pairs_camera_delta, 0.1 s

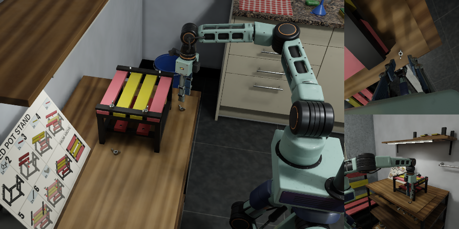R 53 -89 1624, -5 77 63, 46 -55 70, 44. Base. Camera 1064, 5 -77 -64

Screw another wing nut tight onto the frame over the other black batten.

position x=-1 y=+10 z=+9 rotation rx=+0.1 ry=-0.1 rz=+0.0 grip=-1 | base forward=+0 left=+0 turn_left=+0.0
